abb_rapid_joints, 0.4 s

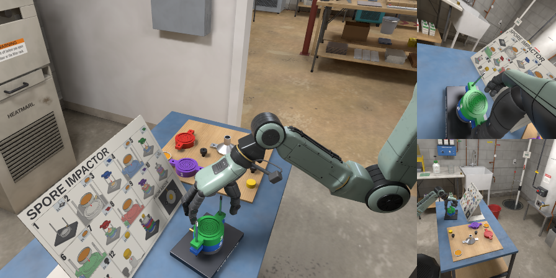R joints -58 0 122 11 -86 -15, 281 422 911, 1 1 -100, 25 97 1, 89, tips 19 2 149, 31 110 150, 8 110 150, -13 49 78. Torso joints 682. Base. Camera -191 699 1520, 72 -39 -57, -46 -89 3
MoveAbsJ [-57.7,0.5,121.7,10.6,-86.1,-15.2], vmax, fine, tool0;
g_MoveTo 88.9;
Set_thumb [19.4,2.1,148.7];
Set_index [30.6,110.1,149.9];
Set_middle [8.2,110.1,149.9];
Set_ring [-13.3,48.6,78.3];
Set_torso [682.1];
Set_base [0.0,0.0,0.0];

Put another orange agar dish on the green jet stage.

MoveAbsJ [-43.6,-2.0,126.8,16.5,-91.2,-23.0], vmax, fine, tool0;
Set_thumb [19.5,2.3,148.7];
Set_index [30.4,110.0,150.0];
Set_middle [8.2,110.0,149.8];
Set_ring [-13.3,48.3,79.7];
Set_base [-0.2,0.0,0.0];
